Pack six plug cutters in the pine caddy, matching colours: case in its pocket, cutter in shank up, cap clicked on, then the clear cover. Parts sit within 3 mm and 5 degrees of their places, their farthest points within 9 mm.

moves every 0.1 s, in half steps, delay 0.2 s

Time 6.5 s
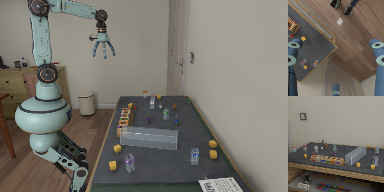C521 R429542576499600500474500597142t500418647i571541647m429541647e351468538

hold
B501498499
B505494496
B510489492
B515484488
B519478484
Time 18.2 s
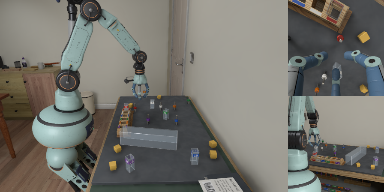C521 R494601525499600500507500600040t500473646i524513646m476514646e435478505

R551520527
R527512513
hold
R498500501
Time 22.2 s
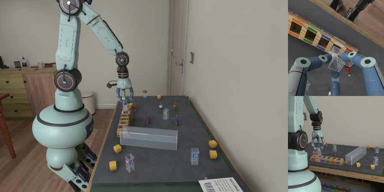C521 R469600502499600500499500600024t500482645i518509646m481509646e414470496

R499508498508500499500
R499512498
R500514500
R500514500
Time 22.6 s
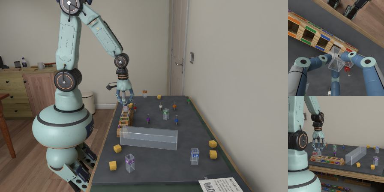C521 R469602502500600506498494600024t500482645i518509646m481509646e415471496

R500514500m514495494
R502516499
R500520500
R500522500t500506497i486494493
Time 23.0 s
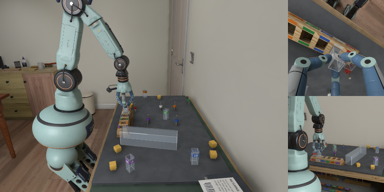C521 R469605502500600507498493600024t500482645i518509646m482509646e418471496

R500520500
R500514500
R500508500
hold
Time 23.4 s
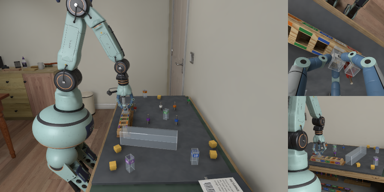C521 R469610502500600507498493600024t500482645i518509646m482510646e423473496

R500502500
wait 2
Rt500503499i493497497m507497497
R500500500t500500501i499500500m501500500
R499500498t500498500i502501500m498501500
R500498496t500496500i503502500m497502500
R500478496t500495500i503502500m496502500
R504454494m497502500
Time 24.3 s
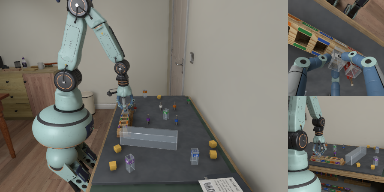C521 R469610502500600507498493600027t500481646i520510646m480510646e424473496

R517438476498500501500t500497500i502502500m498502500
R535436457t500497500
R553456437496500500500i501502500m499501500
R563480424t500498501
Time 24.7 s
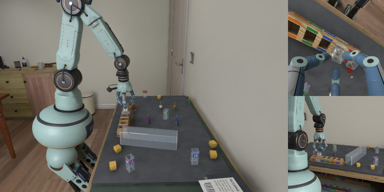C521 R470602499500600506498494600035t500476646i523512646m477512646e416471496

R565496419496500501500
R567500418494502500500t500499501
R567500418493502498500m500501500
R565500419493500498500
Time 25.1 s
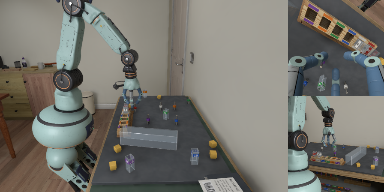C521 R483596484500600504498496600039t500473646i524513646m476513646e422472493

R565502419492500501500
R565504419492502501500
R567504418493502498500
R565502419493502498500
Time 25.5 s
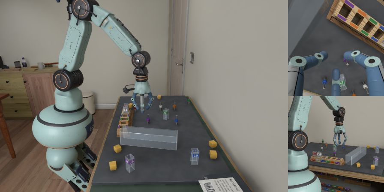C521 R497596466499600500499500600040t500472647i524514646m476514646e434477487

R565502419493502498500
R566504421493500498500
R567506418493500498500
R567506418493502498500
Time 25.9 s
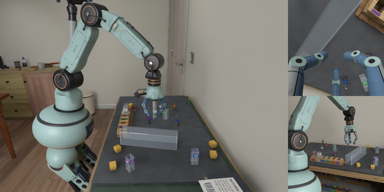C521 R511596448499600496501504600040t500472647i524514646m476514646e446485480

R566506421493502498500
R564508422493500498500
R565510419493500498500
R565512419
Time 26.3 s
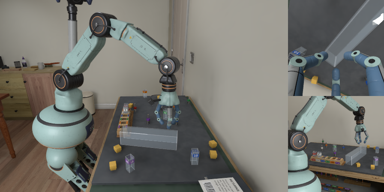C521 R526597430499600491501509600040t500472647i524514646m476514646e457496471

R566516421496500500500
R563520424
R547526443497500497500
R531528463497500497500
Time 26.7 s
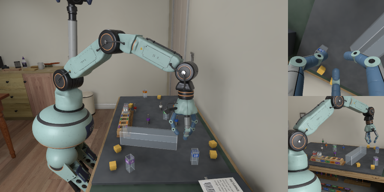C521 R540600412499599488501512599040t500472647i524514646m476514646e467515460

R516516481
hold
hold
hold
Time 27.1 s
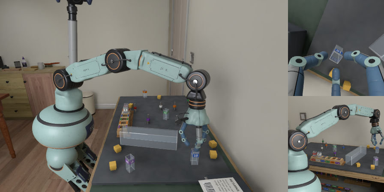C521 R547605403499599487501513599040t500472647i524514646m476514646e473531454

R501510502
R503522503
R503534503
R501538502t500506500i496498501m504497501
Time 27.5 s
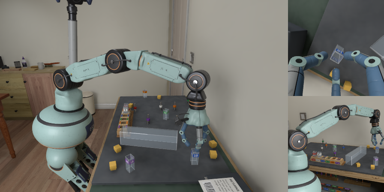C521 R548607403500599487501513599040t500472647i524514646m476514646e473532454

R500530500t500502499i499500500m501499500
R500514500t500506498i494497498m506496498
Rt500505500i495497500m505497500
R500502500t500503501i497498501m503498501
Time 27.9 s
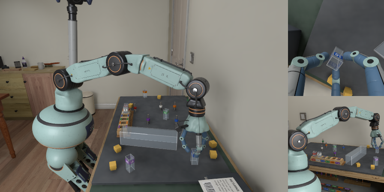C521 R548613403500599487502513599034t500476647i522513647m478513647e474534454

Rt500499500i500499500m501500500
Rt500503498i494497497m506497497
R500500500t500507496i489494494m511494494
R500494500t500509496i488494494m512494494
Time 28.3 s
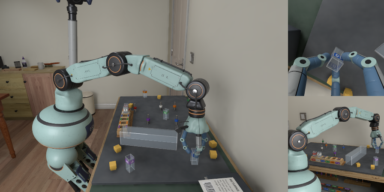C521 R548614403500599486501514599029t500478647i520511647m480511647e474534454

R499472503t500507497
R494446507
R482424520
R467416536
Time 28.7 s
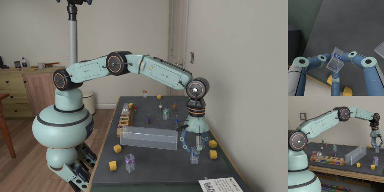C521 R548611403500599487501513599026t500480645i519510645m481510646e473533454

R451426555
R437448571
R430470579501498502500
R426484582
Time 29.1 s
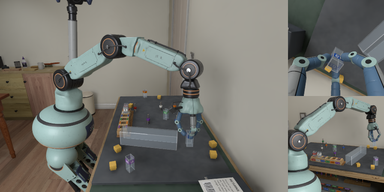C521 R541595411500599486501514599026t500480645i519510645m481510646e467513461

R426494582
R425500583
R426502582
R427502584501500502500
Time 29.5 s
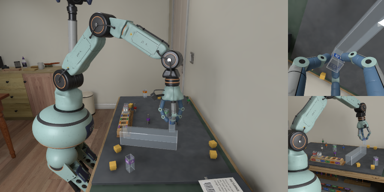C521 R525590429501599486501514599026t500480645i519510645m481510646e454493473

R427502584
R425504583501498502500
R426504582
R426504582
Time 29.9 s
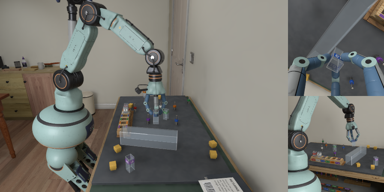C521 R509591447501599486500514599026t500480645i519510645m481510646e441481483

R425506584
R425508584m512496495
R426510582
R426512582
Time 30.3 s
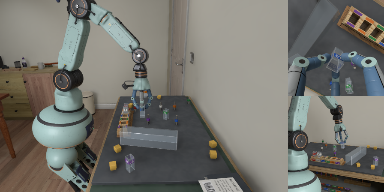C521 R493592465501599485500515599026t500480645i519510645m481510646e427474491

R428518581
R433524577503498501500
R449532558
R469534536
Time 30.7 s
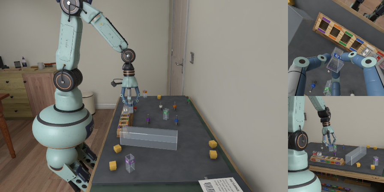C521 R477595483500599485500515599026t500480645i519510645m482510646e415471495

R487522516
R498508505
hold
Ri488496495
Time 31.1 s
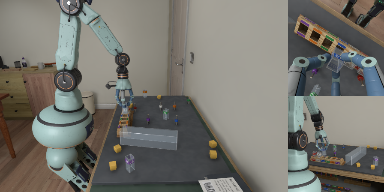C521 R469601492500599486499514599026t500480645i519510645m482510646e415470496

R500502500
R500508500504502499500
R499514498508504499500
R499516498
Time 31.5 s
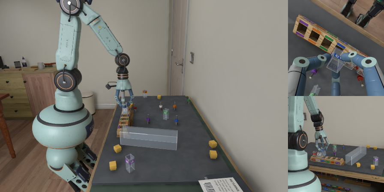C521 R469601492500599486499514599026t500480645i519510645m481510646e415470496

R502514499502502499500
R500514500
R500514500
R500516500
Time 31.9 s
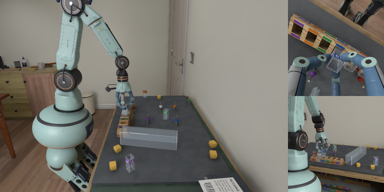C521 R469604492501599490501510599026t500480645i518510645m481510646e418471496

R500520500
R500522500
R500520500
R500514500
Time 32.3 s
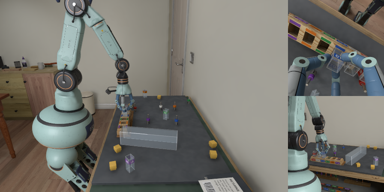C521 R469608492501599490501510599026t500480645i519510645m481510646e421472496

R500510500
hold
hold
R500502500t500504498i491497496m509497496
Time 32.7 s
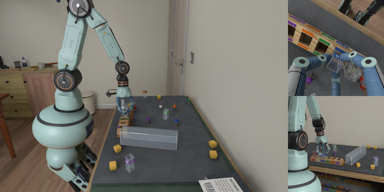C521 R469611492501599490501510599025t500480645i518510645m482510645e425473496

R500500500t500501500i497499499m503499499
R499500498t500499500i501500500m499500500
R499496496t500497500i503501500m497501500
R499476498t500496500i503502500m497502500
R502456499
R506448500500502500500
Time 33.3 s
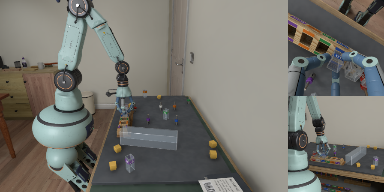C521 R469610491501599490501510599030t500478645i521511646m479511646e424473496

R515454501500506500500t500498501i502501501m499501501
R546472504502512499500t500497501i502501501m498501501
R578488507504516499500i501502501m499501501
R595498508504522499500i501501500m499501500
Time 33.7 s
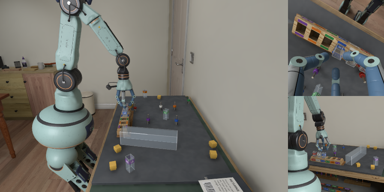C521 R472600492501599490504510599036t500475646i523512646m477513646e415471496

R602500508506526498500
R602502510506530498500
R602504508506532498500t500499500
R602506508507532497500
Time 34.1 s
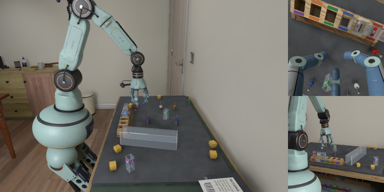C521 R492599493500600493522506597039t500473646i524514646m476513647e428475496

R602506508507530497500
R602510510506526498500
R596514510504522499500
R576520507504516499500
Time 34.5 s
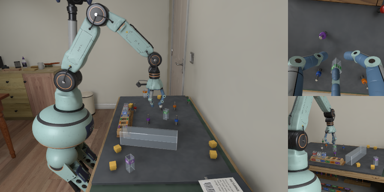C521 R515601495499600498544502590040t500472646i524514646m476514646e445483496

R549522505501510497500
R524514501501506497500
hold
hold
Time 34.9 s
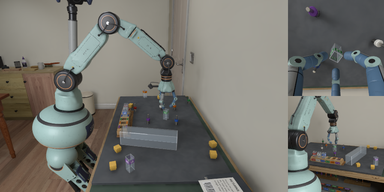C521 R529605497500600500554501584040t500472646i524514646m476514646e457492496

hold
R500510500
R500522500
R498532501
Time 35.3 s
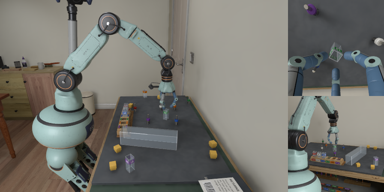C521 R530606497500600500554500584040t500472646i524514646m476514646e458493496

R498536501t500505500i495498500m505497500
R501528502t500502500i499500500m502499500
R500514500t500504499i494497498m506497498
R500504500t500504500i496498500m504498500
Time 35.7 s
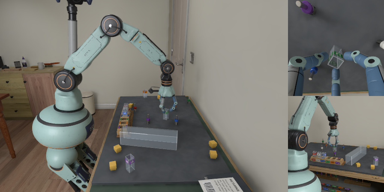C521 R529612497500600500554500584035t500475646i522513646m478512647e460495496

Rt500503501i497498501
Rt500503501i502501501m498501501
Rt500504500
Rt500501499i497498499m503499499
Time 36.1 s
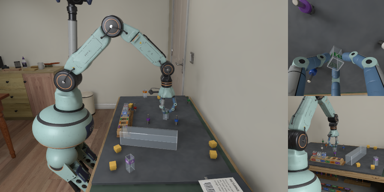C521 R529613497500600500554500584030t500478647i520512647m480511647e461496496

R500498500t500504498i491495497m510495497
R497478499500498500500t500508496i486492494m514492494
R492454497500494500500t500509496i485492493m515492493
R471436492500488500500
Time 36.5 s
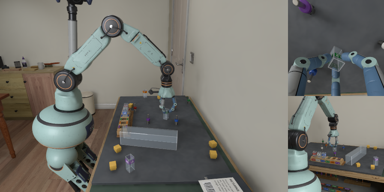C521 R529612497500600500554500584026t500481646i519510646m481510646e461496496

R448430488500484500500i486494494
R429438482500480500500
R414450477499476503500
R406464474499474503500
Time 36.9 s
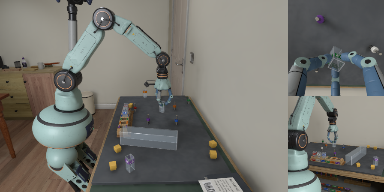C521 R522599495501600500545499589024t500482645i519509646m482509646e452488495

R405476475498472501500
R405484475498470501500
R402488473501470502500
R403492475501474502500
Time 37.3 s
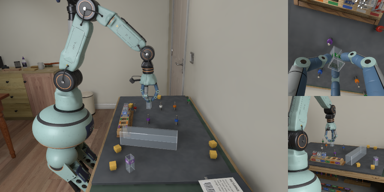C521 R501591489501600500526500597024t500482645i519509646m482509646e434477494

R403496475499476503500
R405498475499478503500
R414504477499484503500
R443520486499490503500
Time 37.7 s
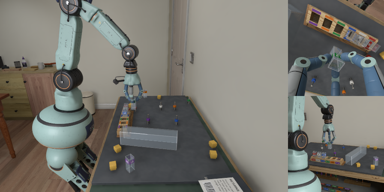C521 R480590484501600500507500600024t500482645i519509646m482509646e416471495

R474536493499492503500m515495494
R492546497
R497546499
R500528500
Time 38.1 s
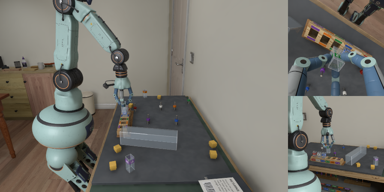C521 R469595481500600500499500600024t500482645i519509646m482509646e409469495

hold
hold
hold
R501508497506504498500
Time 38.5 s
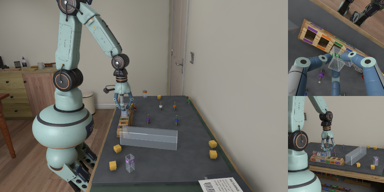C521 R469600481500600500499500600024t500482645i519509646m482510646e415471494

R500514496509506496500
R500516496506504498500
R499514498
R500514500
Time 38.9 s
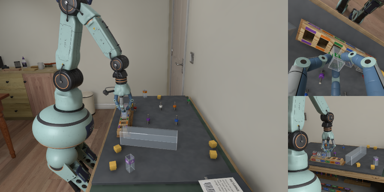C521 R469602481501600504501496600024t500482645i519509646m482510646e416471494

R500514500
R500516500
R500520500t500507497i485495493m515494493
R500522500
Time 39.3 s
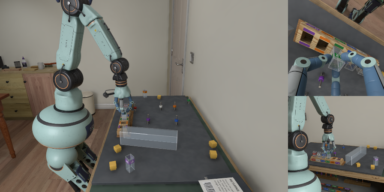C521 R469605481501600504501496600024t500482645i519509646m482510646e419472493

R500520500
R500514500
R500510500
hold
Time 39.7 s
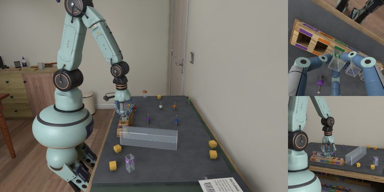C521 R469610481501600504502496600024t500482645i519510646m482510646e424473492

hold
Rt500505498i489496495m511495495
R500500500t500502500i496499499m504498499
Rt500499500i501500500m499501500
R500496496t500497500i502502500m498502500
R500478496t500495500i504502500m496503500
R501454502t500493501i505504500m495504500
